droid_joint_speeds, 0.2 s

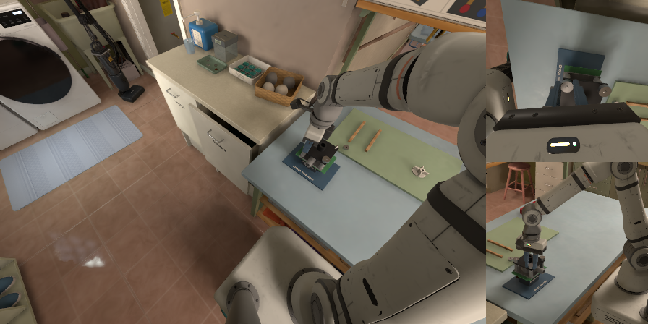R joints -40 15 114 0 51 -64, 404 291 129, 0 0 -100, 97 24 0, 23. Torso joints 489. Base. Camera -26 198 626, 38 37 -85, 69 -72 0

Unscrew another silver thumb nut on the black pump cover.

[0.00, 0.00, 0.00, 0.00, 0.01, -2.22, 0.85, 0.000, 0.000, 0.000, 0.00]
